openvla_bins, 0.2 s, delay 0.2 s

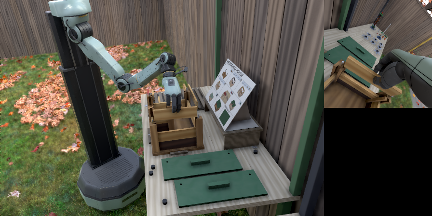R 70 3 1288, 4 90 43, 10 43 -90, 6, tips 19 43 149, 31 68 150, 7 68 150, -13 52 67. Base. Camera 897, -9 -87 -49

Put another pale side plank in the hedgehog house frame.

130 131 131 128 128 128 0 128 128 128 128 128 128 128 128 128 128 128 128 128 128 128
